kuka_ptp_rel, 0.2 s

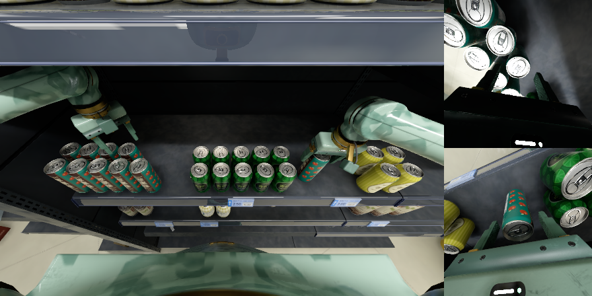R joints 57 70 -61 126 103 -106 91, 379 -320 124, 21 -2 -98, 9 100 0, 83. L joints 84 64 -80 111 128 -116 131, 402 318 176, 0 0 -100, 71 -71 0, 71. Torso joints 691. Base. Head 0 50. Camera 88 0 525, 64 0 -77, 0 -100 0

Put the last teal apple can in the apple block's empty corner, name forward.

R: PTP_REL {A1 -1.46, A2 -0.27, A3 -0.42, A4 -0.40, A5 -2.24, A6 1.61, A7 -0.73}
L: PTP_REL {A1 -0.02, A2 0.05, A3 0.01, A4 0.01, A5 -0.01, A6 0.02, A7 -0.05}
